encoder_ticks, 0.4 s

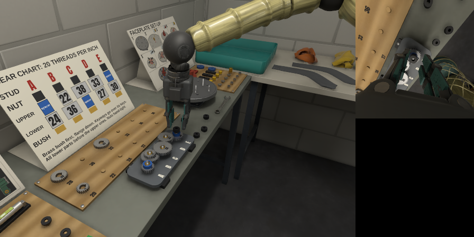R joints 115 35 60 101 -72 -72 123, 753 -124 88, 0 0 -100, -91 -42 0, 33. Torso joints 565. Camera 356 402 509, 51 -67 -53, -79 -61 1
3357,2448,2730,3201,1227,1226,3447,33,565

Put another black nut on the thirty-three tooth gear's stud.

3348,2499,2760,3227,1203,1195,3049,33,564
